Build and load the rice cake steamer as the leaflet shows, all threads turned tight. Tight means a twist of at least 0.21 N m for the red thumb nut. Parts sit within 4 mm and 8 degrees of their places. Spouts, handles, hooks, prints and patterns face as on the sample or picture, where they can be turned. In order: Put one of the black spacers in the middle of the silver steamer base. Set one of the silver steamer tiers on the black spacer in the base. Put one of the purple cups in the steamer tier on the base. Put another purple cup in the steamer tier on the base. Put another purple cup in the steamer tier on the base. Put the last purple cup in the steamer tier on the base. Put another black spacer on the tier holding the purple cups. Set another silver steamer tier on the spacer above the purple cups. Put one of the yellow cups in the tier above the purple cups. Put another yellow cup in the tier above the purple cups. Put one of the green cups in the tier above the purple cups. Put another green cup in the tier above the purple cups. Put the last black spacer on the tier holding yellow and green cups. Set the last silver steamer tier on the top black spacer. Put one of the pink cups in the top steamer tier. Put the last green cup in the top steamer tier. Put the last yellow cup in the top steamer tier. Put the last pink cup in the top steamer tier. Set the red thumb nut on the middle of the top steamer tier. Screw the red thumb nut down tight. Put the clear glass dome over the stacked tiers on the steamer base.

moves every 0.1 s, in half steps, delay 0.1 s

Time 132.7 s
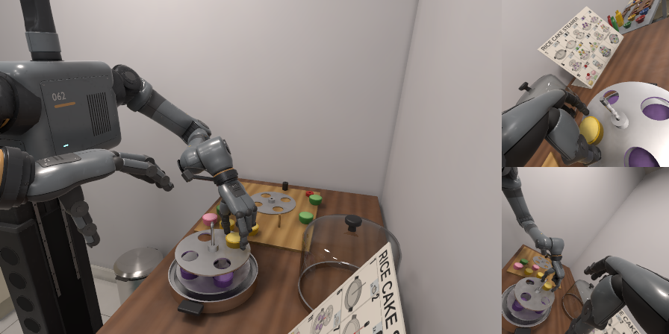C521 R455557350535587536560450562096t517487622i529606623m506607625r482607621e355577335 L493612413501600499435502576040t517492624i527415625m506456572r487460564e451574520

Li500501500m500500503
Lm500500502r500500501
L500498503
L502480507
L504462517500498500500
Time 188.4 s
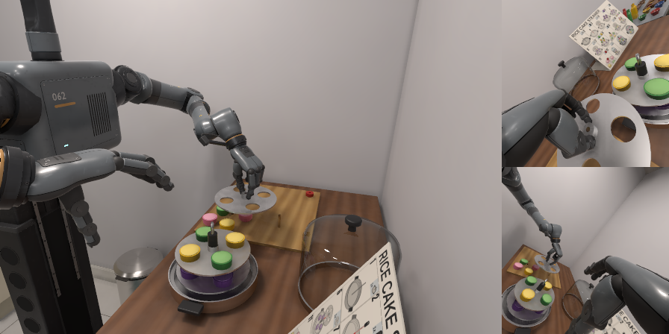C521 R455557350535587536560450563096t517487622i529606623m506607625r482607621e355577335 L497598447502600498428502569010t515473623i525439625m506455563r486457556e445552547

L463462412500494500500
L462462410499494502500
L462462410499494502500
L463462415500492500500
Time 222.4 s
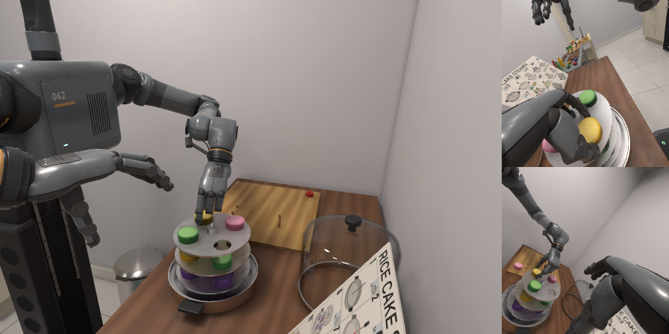C521 R455557350535587536560450562096t517487622i529606623m506607625r482607621e355577335 L472600419484599501497499600031t517488623i526425625m506455563r486457556e459553530

Lt500506500i501491500m500501504r500501504
Lt501504500m500500506r500501505
Lt500501500m500499507r500501505
Lm500500506r500501505
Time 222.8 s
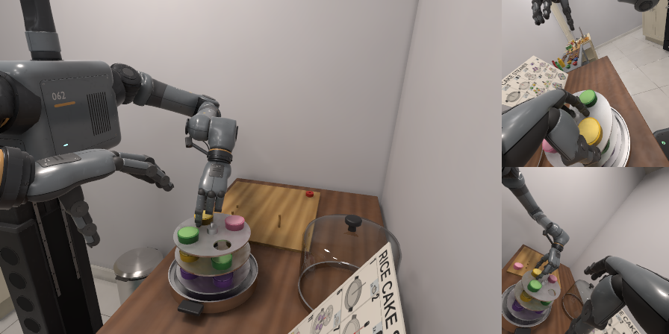C521 R455557350535587536560450562096t517487622i529606623m506607625r482607621e355577335 L472600419484599501497499600039t517492623i527417625m506456567r487458559e459553530

Lm500501505r500501505
Lm500501504r500501504
hold
hold
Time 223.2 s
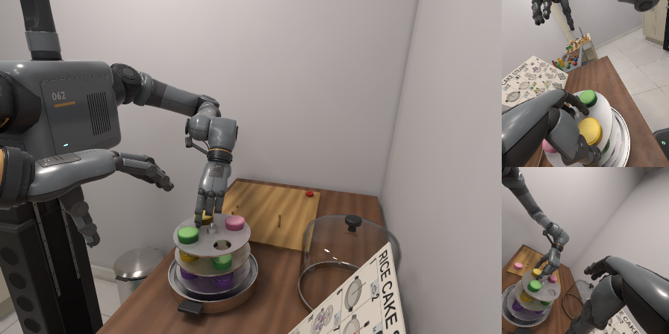C521 R455557350535587536560450562096t517487622i529606623m506607625r482607621e355577335 L472600419484599501497499600039t517492623i527416625m506456574r487460566e459553530

L499486502500502500500
L499464507
L499452526500506497500
L498456554500514494500
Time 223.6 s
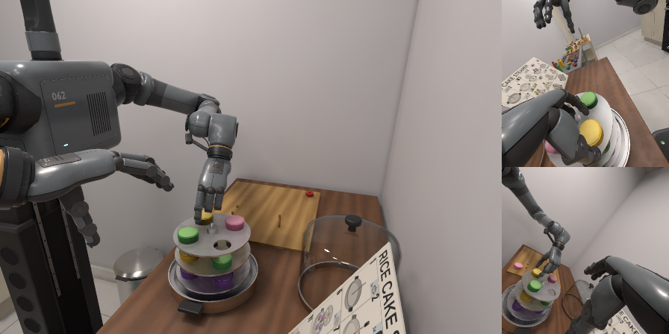C521 R455557350535587536560450562096t517487622i529606623m506607625r482607621e355577335 L472596419484599501498499600039t517492623i527416625m506456575r487460566e459551531

L497474580498522493500
L496500598498526493500
L497520609499528492500
L496528611498528490500e439456566
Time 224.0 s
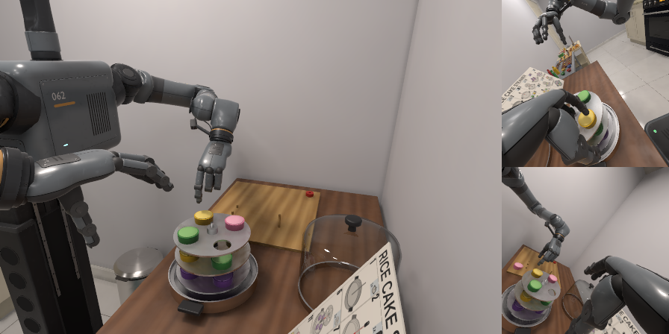C521 R455557350535586536560450562096t517487622i529606623m506607625r482607621e355577335 L472591435490599501513500599039t517492623i527416625m506456575r487460566e453544543

L495538605497528492500
L496552595498526493500
L498570581498522496500
L500588561498516496500
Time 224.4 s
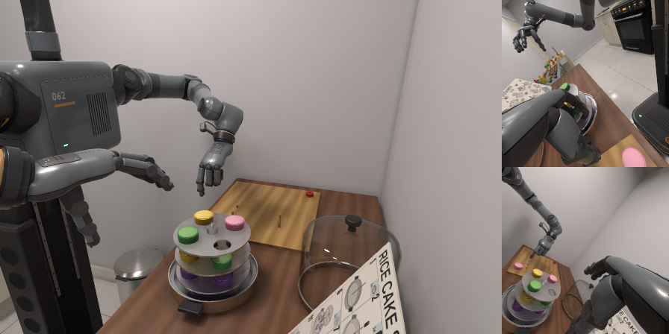C521 R455557350535586536560450562096t517487622i529606623m506607625r482607621e355577335 L472601460498600499534501594039t517492623i527416625m506456575r487460566e438536557

L501586538500510497500
L500570518
L500544506
L497520500
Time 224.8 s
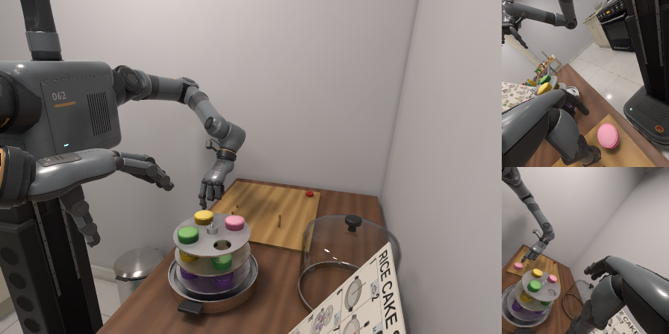C521 R455557350535587536560450562096t517487622i529606623m506607625r482607621e355577335 L472618467499600499540502592039t517492623i527416625m506456575r487460566e436542557

hold
hold
hold
hold
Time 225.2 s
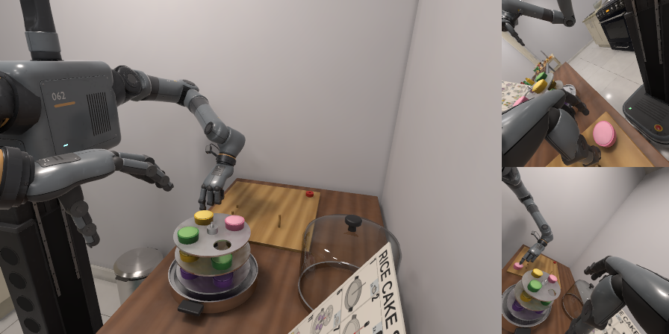C521 R455557350535587536560450562096t517487622i529606623m506607625r482607621e355577335 L472619467499600499540501592039t517492623i527416625m506456575r487460566e436542557

L493514502
L486528507
L486538507
L490542505
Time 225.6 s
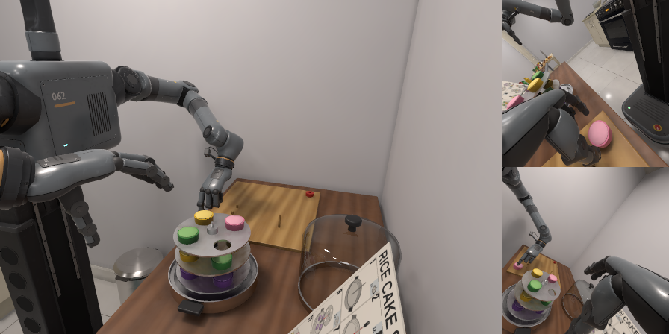C521 R455557350535587536560450562096t517487622i529606623m506607625r482607621e355577335 L470624468499600499540501592039t517492623i527416625m506456575r487460566e436543557

L496534502
L497522500
L500512500
hold
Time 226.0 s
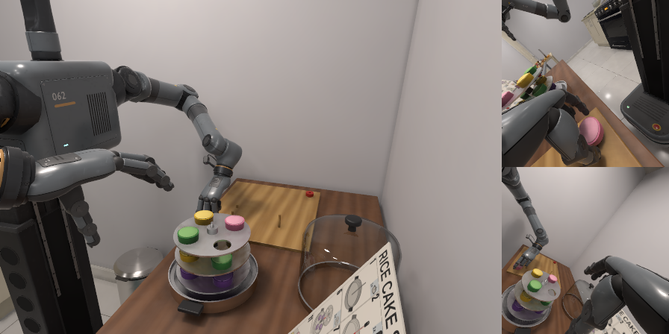C521 R455557350535587536560450562096t517487622i529606623m506607625r482607621e355577335 L469630468499600499540501592039t517492623i527416625m506456575r487460566e435547556

hold
hold
L500500500
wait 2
Lt500496500i499505500
hold
Lt500496500i499505500
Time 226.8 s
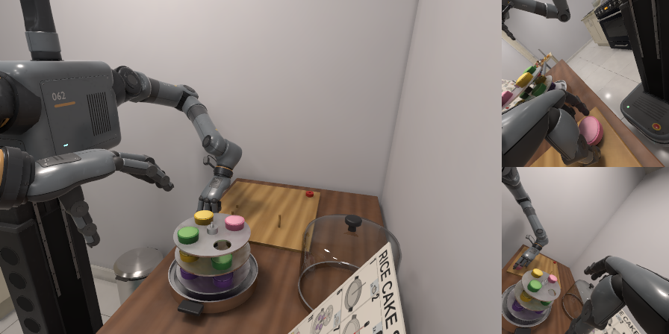C521 R455557350535587536560450562096t517487622i529606623m506607625r482607621e355577335 L469630468499600499540501592035t517489623i527420625m506456575r487460566e435547556

Lt500497500i499505500
Lt500497500i499505500
Lt500497500i499505500
Lt500496500i500502500
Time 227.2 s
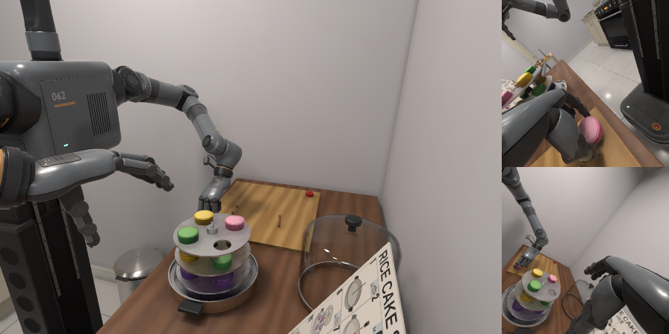C521 R455557350535587536560450562096t517487622i529606623m506607625r482607621e355577335 L469630468499600499540501592029t517486624i526425625m506456575r487460566e435547556

Lt501497500i500503499
Lt501493500i500507499m500500498r500500498
Lt501490499i499511498m500500497r500500497
L499488502m500500497r500500497
L499466502t501489499i499511498m500500497r500500497e502472507
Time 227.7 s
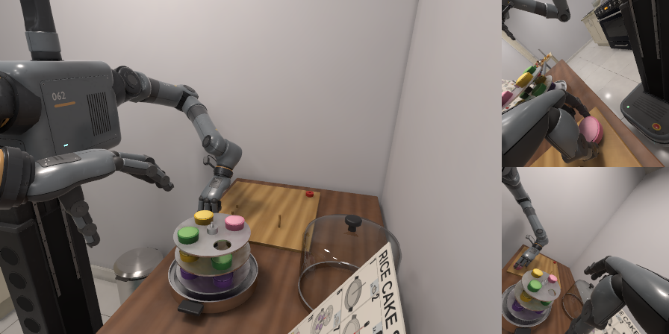C521 R455557350535587536560450562096t517487622i529606623m506607625r482607621e355577335 L469630468499600499540501592028t517485624i526426625m506456573r487460564e435547556

L500438500m500500497r500500497
L500414497m500500497r500500497
L502402491500498500500
L504400480500496500500m500500497r500499497
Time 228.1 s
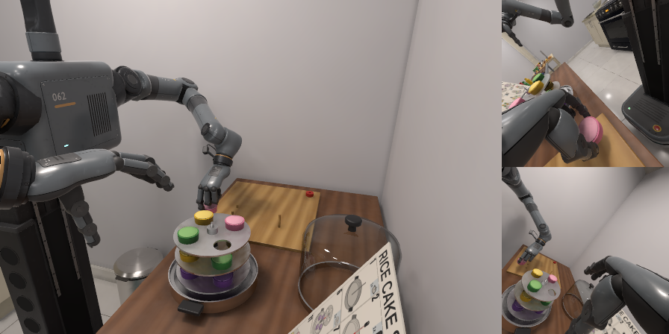C521 R455557350535587536560450562096t517487622i529606623m506607625r482607621e355577335 L469615468500600499540501592027t516485624i526426625m506456569r487460560e435536559

L508406464500492500500
L513418445499488502500m500500497r500499498
L519434426499484502500
L523452414500480500500m500499498r500499499
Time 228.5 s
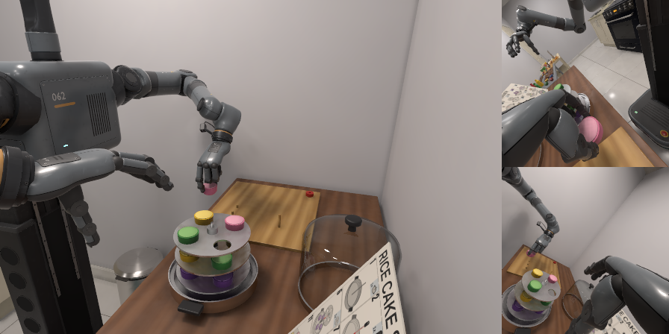C521 R455557350535587536560450562096t517487622i529606623m506607625r482607621e355577335 L471595459500600499533501594027t516485624i526426625m506456566r487459558e440534556

L524468404500478500500e561532452
L525478399498476499500
L525486399498476499500
L523488398498476499500
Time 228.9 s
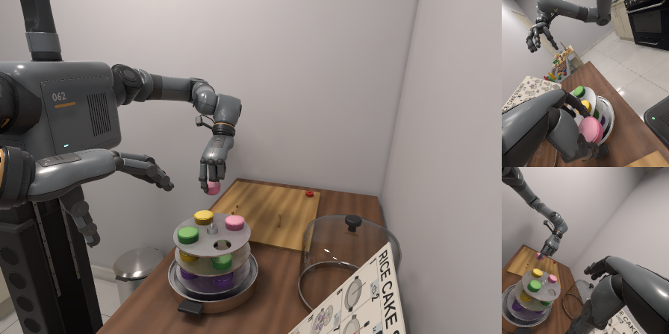C521 R455557350535587536560450562096t517487622i529606623m506607625r482607621e355577335 L476589437500600499517501599028t516485624i526426625m506455564r486458557e453542543

L525488399498476499500
L525490399498476499500
L525490399498476499500
L526488398498474499500
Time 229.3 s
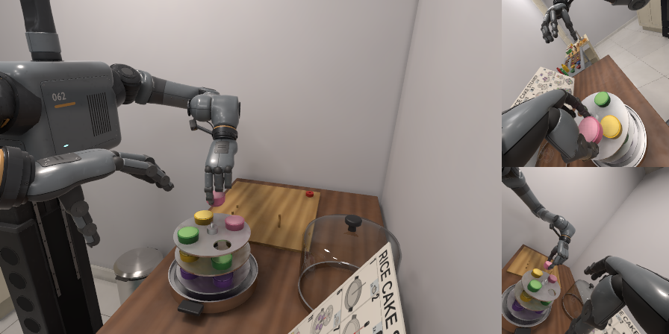C521 R455557350535587536560450563096t517487622i529606623m506607625r482607621e355577335 L480586418500600500501500600028t516485624i526426625m506455564r486458557e462546529

L524496404498476499500
L520510417498480499500
L516526439498486499500
L509540468498492499500
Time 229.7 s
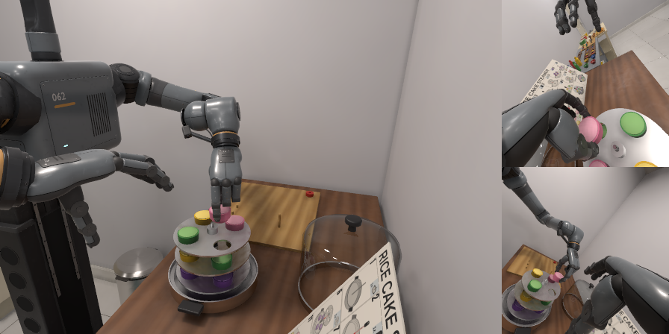C521 R455557350535587536560450562096t517487622i529606623m506607625r482607621e355577335 L485586397499600500484500599028t516485624i526426625m506455564r486458557e468549510

L504540490
L501528498
L502516501
L502510501t503489499m500500499
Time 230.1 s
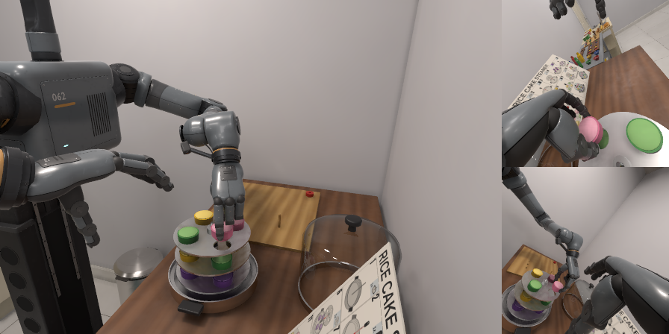C521 R455557350535587536560450563096t517487622i529606623m506607625r482607621e355577335 L486593392500600499481501598028t516485624i526426625m506455564r486458557e468553506

L500508500
L499506502
L499504502
hold
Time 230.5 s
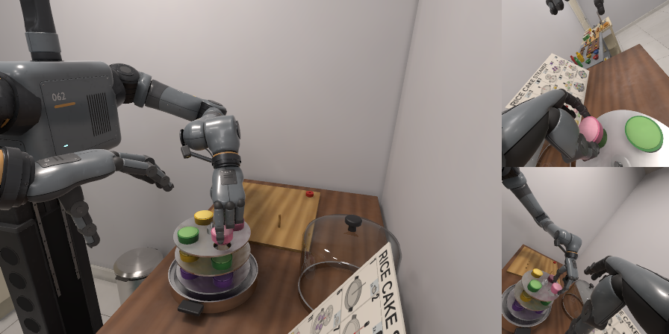C521 R455557350535587536560450562096t517487622i529606623m506607625r482607621e355577335 L486595392500600499481501598028t517485624i526426625m506455563r486458557e468554506

L500502500
hold
hold
hold
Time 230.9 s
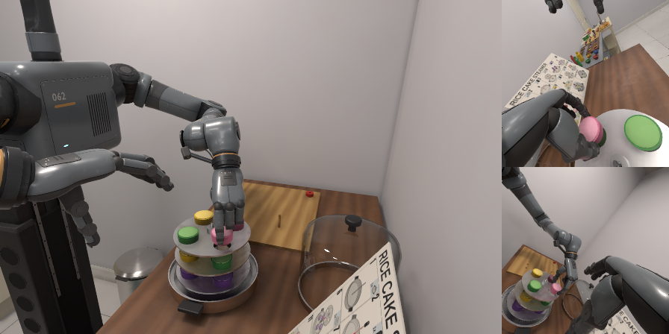C521 R455557350535587536560450562096t517487622i529606623m506607625r482607621e355577335 L486595392500600499481501598028t517485624i526426625m506455563r486458557e467554506

L500506503
L500514506e498500509
L500518506
L499516502
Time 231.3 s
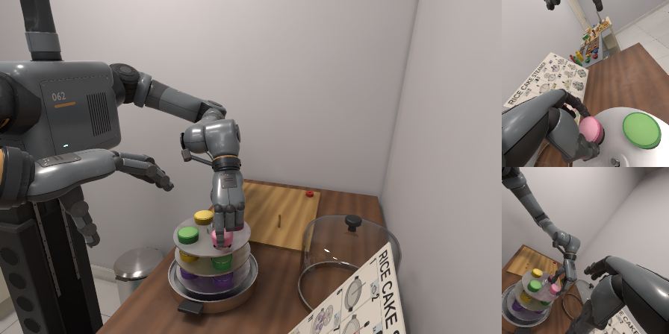C521 R455557350535587536560450562096t517487622i529606623m506607625r482607621e355577335 L486597393500600499481501598028t517485624i526426625m506455563r486458557e467554507

L500514500
L500508500
hold
Lt501489498
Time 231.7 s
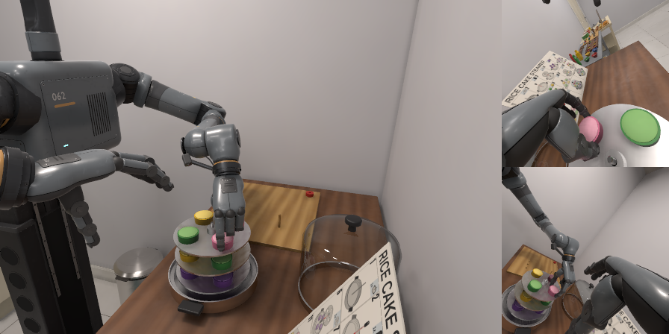C521 R455557350535587536560450562096t517487622i529606623m506607625r482607621e355577335 L486600393500600499481501598028t517485624i526426625m506455563r486458557e467555507

hold
L500500500
Lt501492499i499508499
Lt501497500i500503500
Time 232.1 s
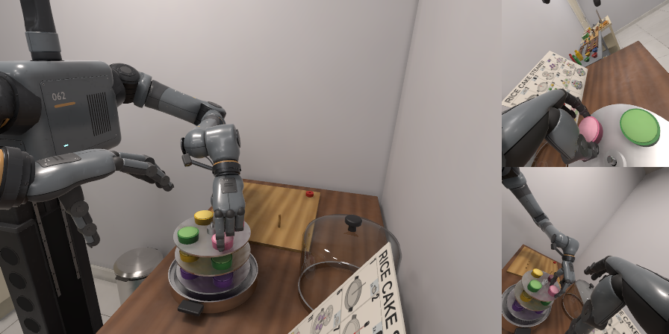C521 R455557350535587536560450562096t517487622i529606623m506607625r482607621e355577335 L486600393500600499481501598028t516485623i526426625m506455563r486458557e467556507

Lt500501500i500499500
Lt500502500i500499500
Lt500502500i500499500
Lt500502500i500498500
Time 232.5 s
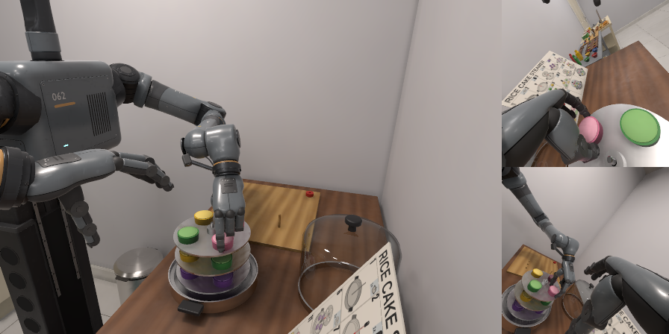C521 R455557350535587536560450562096t517487622i529606623m506607625r482607621e355577335 L486600393500600499481501598031t516487623i526424625m506455563r486458557e467556507

Lt501505500i501494500m500500502r500501502
Li501492500m500500506r500501505
Lt500503500m500502507r500502506
Lm500501507r500501506
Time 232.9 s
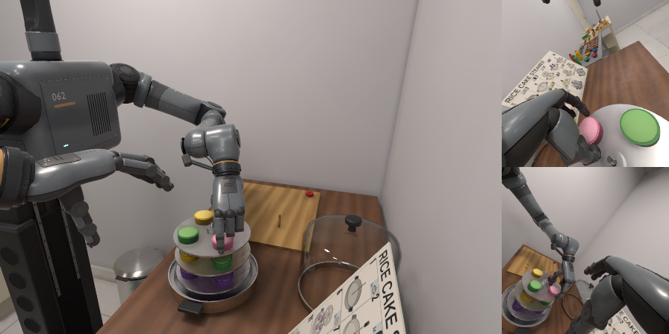C521 R455557350535587536560450562096t517487622i529606623m506607625r482607621e355577335 L486600393500600499481501598039t517492623i527417625m506456569r487459561e467556507

Lm500500505r500501505
Lm500499504r500500503
hold
hold
L499496502
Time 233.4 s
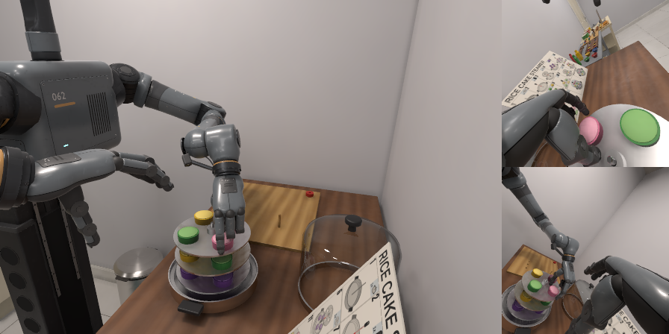C521 R455557350535587536560450562096t517487622i529606623m506607625r482607621e355577335 L486600393500600499481501598040t517492623i527416625m506456574r487460566e467556507

L500476503500498500500
L505456510
L518452531500492500500
L529460555500486500500
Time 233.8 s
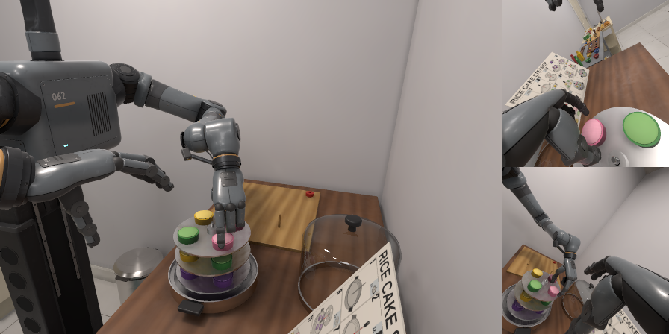C521 R455557350535587536560450562096t517487622i529606623m506607625r482607621e355577335 L487595394500600499480501598040t517492623i527416625m506456575r487460566e467554508

L540484575500482500500
L548508588500480500500
L551522593500478500500
L553524592500478500500e472492566
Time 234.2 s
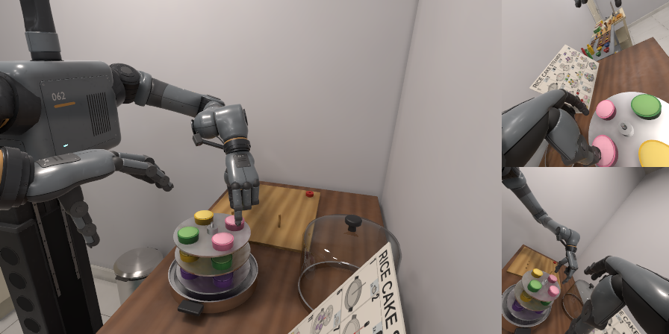C521 R455557350535586536560450562096t517487622i529606623m506607625r482607621e355577335 L497592412500600498465502594040t517492623i527416625m506456575r487460566e463551524

L551524590500478500500e471488560
L550524592502478501500
L550524592502478501500
L551524590501478498500
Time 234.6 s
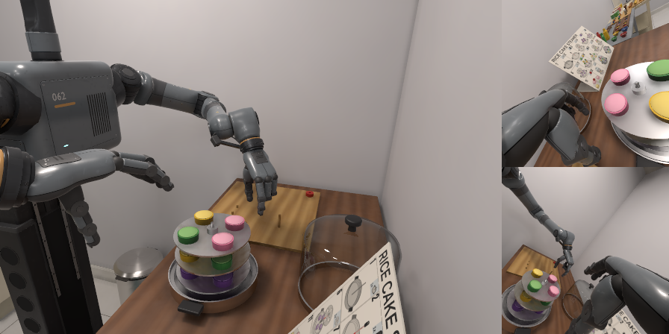C521 R455557350535586536560450562096t517487622i529606623m506607625r482607621e355577335 L507596429500600499452501588040t517492623i527416625m506456575r487460566e458549534

L551524590501478498500
L551522590500478500500
L551522593500478500500
L550524592500478500500
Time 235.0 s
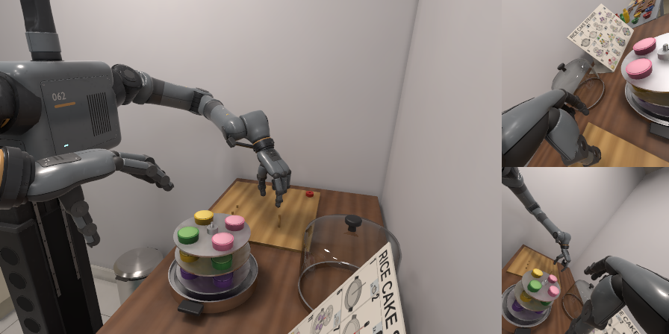C521 R455557350535586536560450562096t517487622i529606623m506607625r482607621e355577335 L520602452500600499436501577040t517492623i527416625m506456575r487460566e450547545

L551524590501478498500
L551524590501478498500e485488517
L551522593500476500500
L551522593500476500500
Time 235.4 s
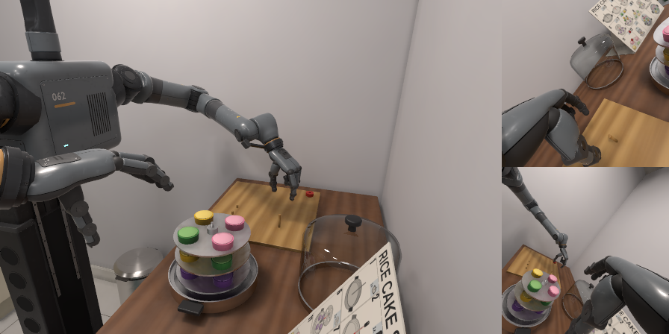C521 R455557350535587536560450562096t517487622i529606623m506607625r482607621e355577335 L532607472501600499424501565040t517492623i527416625m506456575r487460566e446545549

L550524592501478498500
L551524590501478498500
L551522590500478500500
L551522590500478500500
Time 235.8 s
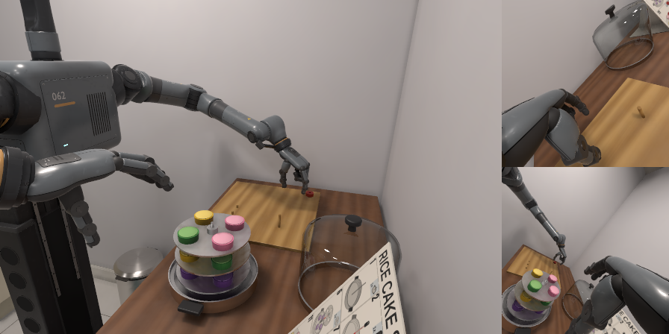C521 R455557350535587536560450562096t517487622i529606623m506607625r482607621e355577335 L543613492501600499414501550040t517492623i527416625m506456575r487460566e446546549

L553522592501478498500
L551524590501478498500
L550522589501478498500
L548520585501478498500
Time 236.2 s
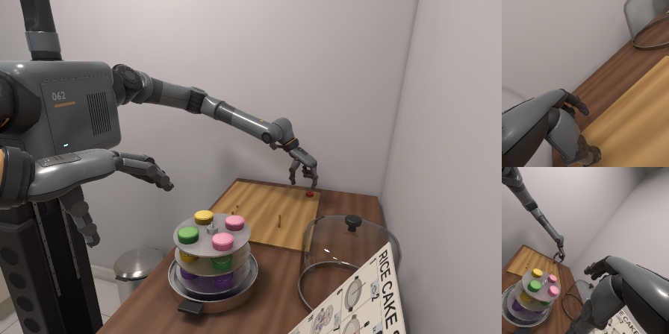C521 R455557350535587536560450562096t517487622i529606623m506607625r482607621e355577335 L553618510501600499407501537040t517492623i527416625m506456575r487460566e447548547

L538516568500482500500
L527512548500488500500
L514506523501494498500
L505500507
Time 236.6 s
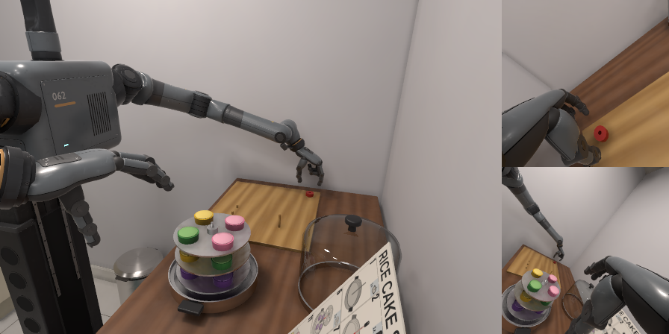C521 R455557350535587536560450562096t517487622i529606623m506607625r482607621e355577335 L562622525501600499403501524040t517492623i527416625m506456575r487460566e452551540

hold
hold
L500500500
hold
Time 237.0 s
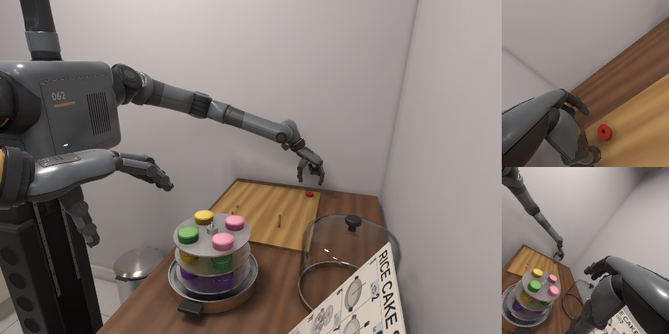C521 R455557350535587536560450562096t517487622i529606623m506607625r482607621e355577335 L563622526501600499403502524040t517492623i527416625m506456575r487460566e452551541

hold
L499514492t500498500i500502500e503500497
L498532485t500495500i499504500
L496544486
L498546490i499505500
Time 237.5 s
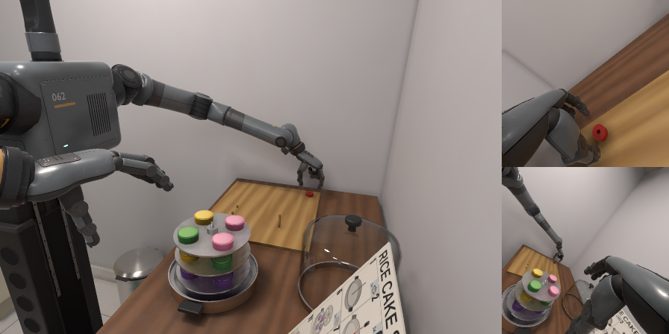C521 R455557350535587536560450562096t517487622i529606623m506607625r482607621e355577335 L562627523501600499403502524034t517488623i527419625m506456575r487460566e453553539

L500538494t500497500
L498524499t500497500i500503500
L499512502t500501500
Lt500497500i499506499m500500499
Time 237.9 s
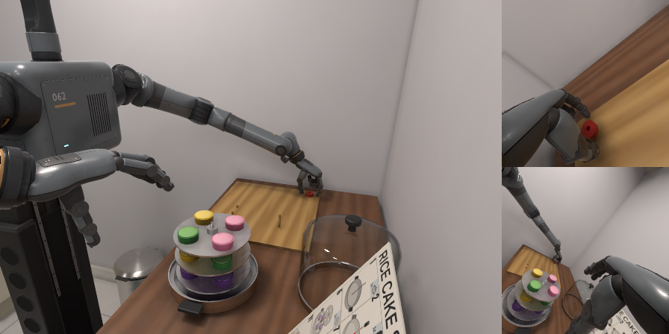C521 R455557350535587536560450562096t517487622i529606623m506607625r482607621e355577335 L562633523501600499403501524030t517486623i526423625m506456575r487460566e454556536

Lt500499500i500501500m500500501
Lt500498500i500499500m500500501
hold
hold
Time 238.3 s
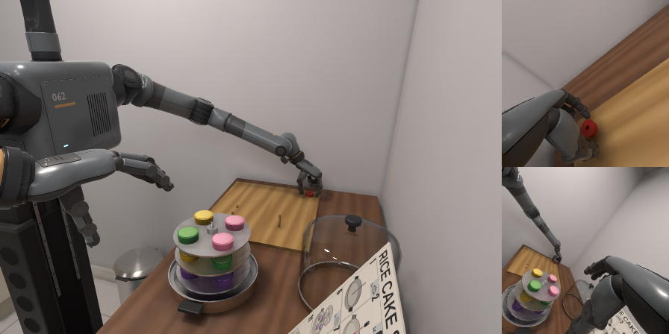C521 R455557350535587536560450562096t517487622i529606623m506607625r482607621e355577335 L562633523501600499403502524028t517484623i526424625m506456575r487460566e454556536

L500500500t500498500i500503500
Lt500495500i499505500
Li499505500
Lt500496500i499505500
Lt500496500i499505500
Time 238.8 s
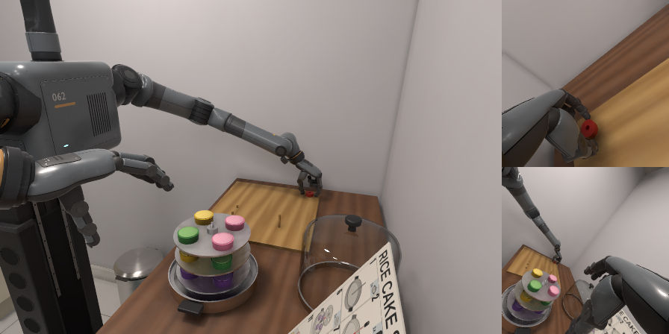C521 R455557350535587536560450562096t517487622i529606623m506607625r482607621e355577335 L562633523501600499403502524021t517480623i526429625m506456575r487460566e454556536

Li499505500
Lt500496500i499506500
Lt500496500i499506500
Lt501498500i500503499m500500499
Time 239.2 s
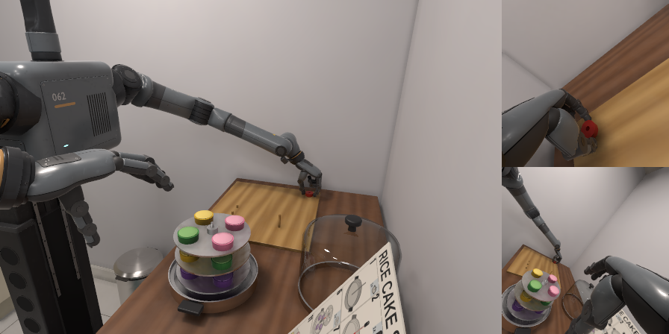C521 R455557350535587536560450562096t517487622i529606623m506607625r482607621e355577335 L562633523502600499403502524016t517477624i525434625m506456575r487460566e454556536

Lt501494499i500506498m500500497r500500498
Lt501489497i499510496r500500497
Lm500500497r500500497
L500496500t501488498i499511497m500500497r500500497
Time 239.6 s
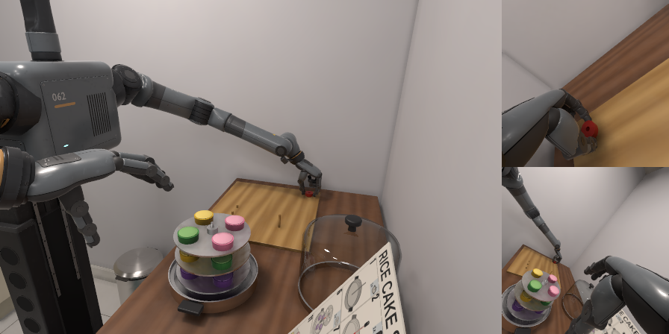C521 R455557350535587536560450562096t517487622i529606623m506607625r482607621e355577335 L562633523501600499403502524015t517477623i525435625m506456573r487460564e454556536

L498476499t502489498m500500497r500500497
L495454493m500500497r500500497
L483434477
L469426457m500500497r500499497
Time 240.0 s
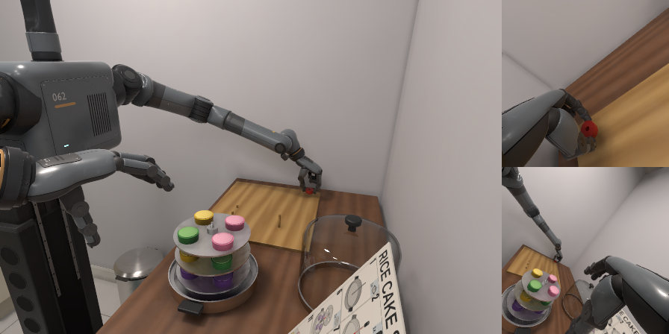C521 R455557350535587536560450562096t517487622i529606623m506607625r482607621e355577335 L561627521502600500403502524014t516476623i525435625m506456569r487460560e451552541

L453440438500502500500
L445460423500504500500m500500497r500499498
L442472417e478482526
L442476417499504502500m500499498r500499499
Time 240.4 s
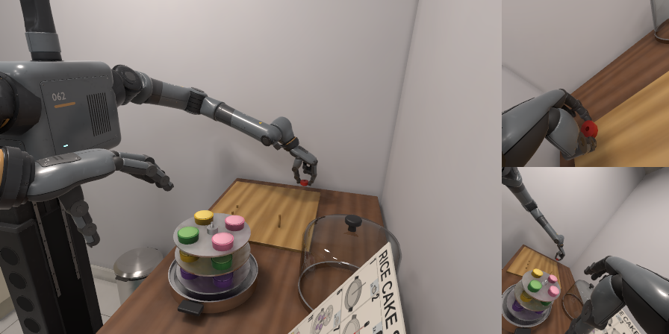C521 R455557350535586536560450562096t517487622i529606623m506607625r482607621e355577335 L553616510502600500403502525014t516476623i525435625m506456566r487459558e446548548

L442478414
L442478414499504502500
L441476416
L442476417
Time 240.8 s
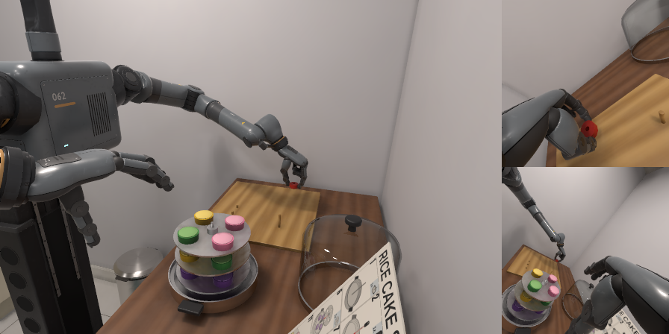C521 R455557350535587536560450562096t517487622i529606623m506607625r482607621e355577335 L540610491502600500404502527015t516476623i525435625m506455564r487458557e443546551

L441476416500504500500
L441476416
L442478417499504502500e515506486
L444478416
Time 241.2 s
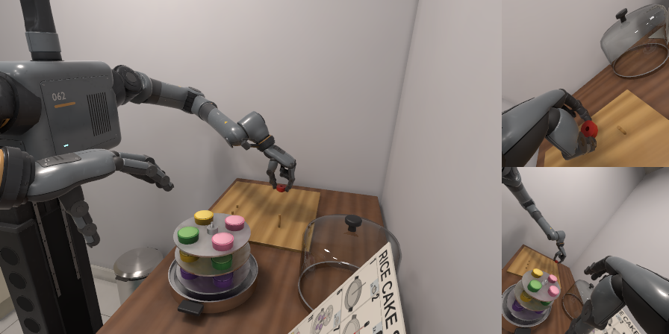C521 R455557350535587536560450562096t517487622i529606623m506607625r482607621e355577335 L525604471502600500404502530015t516476623i525435625m506455564r486458557e444549550

L442476414
L441476416500502500500
L442476417500504500500
L441476416
